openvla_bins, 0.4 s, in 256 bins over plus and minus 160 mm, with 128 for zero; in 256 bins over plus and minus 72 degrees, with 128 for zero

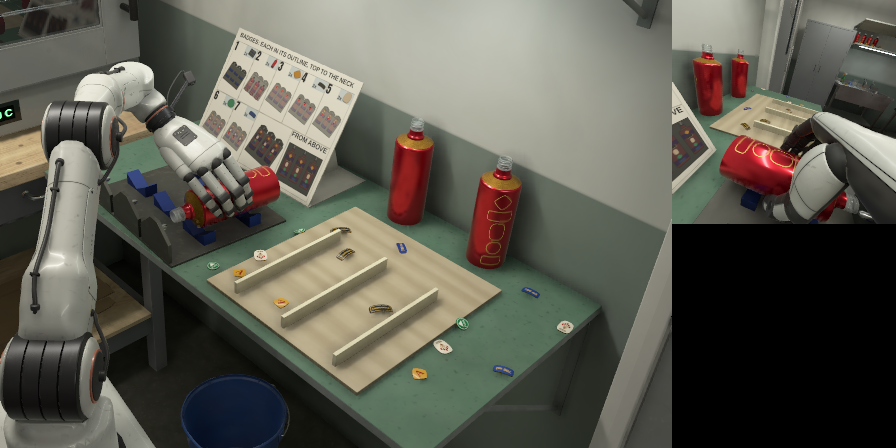R -221 -64 1651, 32 71 63, 66 31 -68, 76, tips 22 16 177, 30 114 178, 6 114 178, -18 113 172, -39 113 155. Base. Camera 949, 7 -83 -55

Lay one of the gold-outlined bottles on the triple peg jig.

126 130 130 128 128 127 115 128 128 128 128 128 128 128 128 128 128 128 128 128 128 128 128 128 128
